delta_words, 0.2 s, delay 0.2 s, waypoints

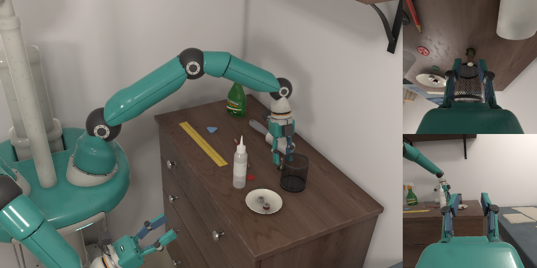R -89 774 758, 83 -42 37, 41 1 -91, 48. L 266 849 1145, 9 97 -23, 93 0 36, 36. Camera 899, 0 55 84, 100 0 0

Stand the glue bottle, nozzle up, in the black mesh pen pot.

R right 0 tipaway 0 L left 18 up 75 near 30 tipnear 1 ccw 7 tipright 1 open 28
